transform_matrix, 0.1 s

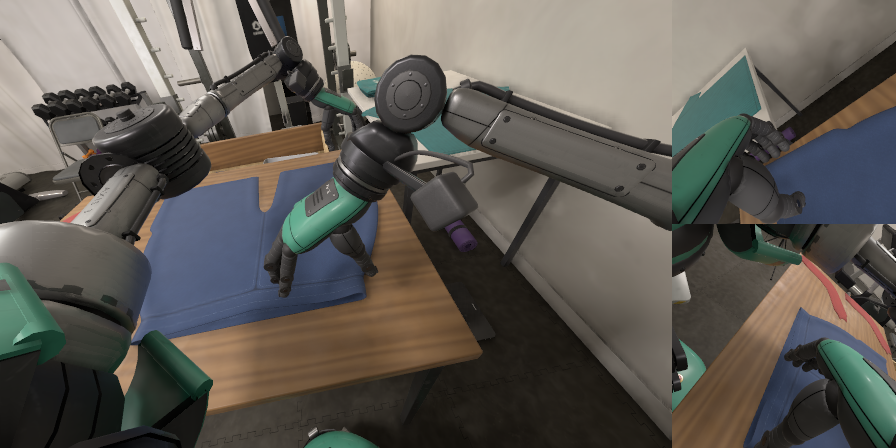R 309 176 948, 0 -1 -100, -63 78 -1, 96, tips 15 -12 123, 21 106 124, 4 106 125, -13 107 122, -28 104 102. L 677 356 943, -1 -1 -100, -63 78 0, 51, tips 15 -14 124, 21 -80 125, 4 -80 125, -12 -81 122, -27 -83 109. Base. Head 31 31. Camera 178 47 1207, 59 45 -68, 51 -85 -12
right matrix: -0.778 -0.628 -0.001 0.309 -0.628 0.778 -0.011 0.176 0.008 -0.008 -1.000 0.948; gripper: 0.096; thumb: 0.015 -0.012 0.123; index: 0.021 0.106 0.124; middle: 0.004 0.106 0.125; ring: -0.013 0.107 0.122; little: -0.028 0.104 0.102
left matrix: -0.777 -0.629 -0.006 0.677 -0.629 0.777 -0.008 0.356 0.010 -0.002 -1.000 0.943; gripper: 0.051; thumb: 0.015 -0.014 0.124; index: 0.021 -0.080 0.125; middle: 0.004 -0.080 0.125; ring: -0.012 -0.081 0.122; little: -0.027 -0.083 0.109
base: 0.000 0.000 0.000
head: 0.550 0.549

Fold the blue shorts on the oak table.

right matrix: -0.778 -0.628 -0.002 0.309 -0.628 0.778 -0.011 0.176 0.008 -0.008 -1.000 0.947
left matrix: -0.777 -0.629 -0.007 0.678 -0.629 0.777 -0.008 0.356 0.010 -0.002 -1.000 0.943; gripper: 0.052; middle: 0.004 -0.081 0.125; little: -0.028 -0.083 0.109
base: 0.009 -0.002 0.000
head: 0.548 0.551
